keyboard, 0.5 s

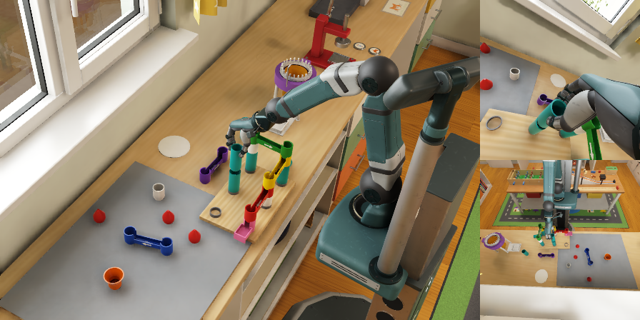R 55 1363 1446, -13 98 -15, -64 3 76, 30, tips 15 22 125, 21 66 126, 3 67 126. Base. Camera 1573, 3 70 72, 100 -5 0

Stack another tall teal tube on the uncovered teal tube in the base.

> f20 x15
